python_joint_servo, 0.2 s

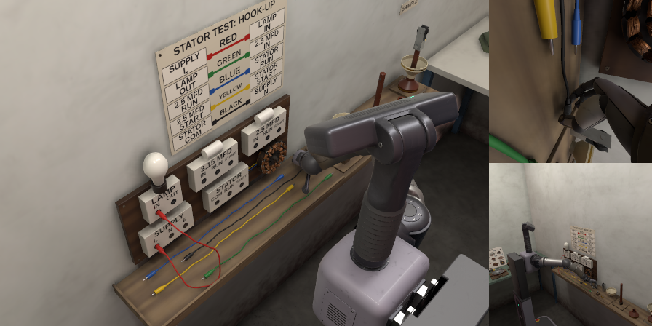R joints 95 53 32 74 27 37 -114, 545 -472 2, -3 -66 -76, 100 2 -5, 3, tips 14 28 90, 15 51 92, 5 36 62, -8 34 55. Torso joints 822. Base. Camera -167 515 1181, 52 -50 -70, -70 -71 -1
arm.servo_j([1.650, 0.918, 0.565, 1.297, 0.471, 0.637, -1.988])
arm.gripper.move(0.003)
arm.move_thumb(0.014, 0.028, 0.090)
arm.move_index(0.015, 0.051, 0.092)
arm.move_middle(0.005, 0.036, 0.062)
arm.move_ring(-0.008, 0.034, 0.055)
torso.move(0.822)
base.move(0.000, 0.000, 0.000)

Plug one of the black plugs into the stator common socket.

arm.servo_j([1.647, 0.917, 0.565, 1.294, 0.471, 0.635, -1.987])
arm.gripper.move(0.002)
arm.move_thumb(0.015, 0.028, 0.089)
arm.move_index(0.016, 0.047, 0.091)
